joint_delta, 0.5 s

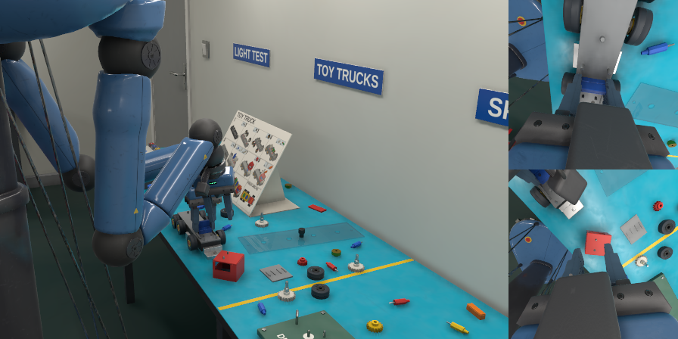R joints 0 -16 143 0 -113 -34, 348 -215 161, 24 0 -97, 54 -83 13, 36. L joints -39 19 85 0 -103 97, 447 -76 57, 0 0 -100, 86 -52 0, 37. Torso joints 671. Base. Camera -597 -952 668, 79 53 -31, 56 -83 1

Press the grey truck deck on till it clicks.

L500500500500501500515 B500500500
